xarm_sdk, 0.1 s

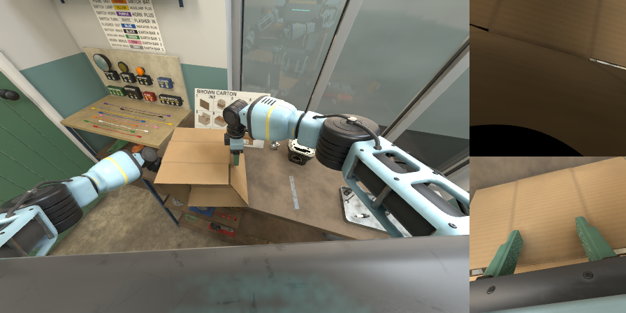R 557 -28 162, 1 1 -100, -100 0 -1, 70. L 545 217 18, 3 -57 -82, -100 -3 -1, 70. Base. Head -3 47. Camera 104 -1 653, 67 -3 -74, -5 -100 0
right.set_servo_cartesian([557.2, -27.6, 161.9, -179.5, 0.4, -90.2])
right.set_gripper_position(543)
left.set_servo_cartesian([545.1, 217.2, 17.6, -179.1, -35.0, -89.0])
left.set_gripper_position(539)
base.move(0.0, 0.0, 0.0)
head.move(-2.6, 47.5)

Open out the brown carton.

right.set_servo_cartesian([557.4, -65.8, 171.8, -179.5, 0.9, -90.2])
left.set_servo_cartesian([545.0, 212.7, 18.0, -179.4, -32.0, -88.8])
base.move(0.0, -0.1, 0.0)
head.move(-2.7, 47.4)
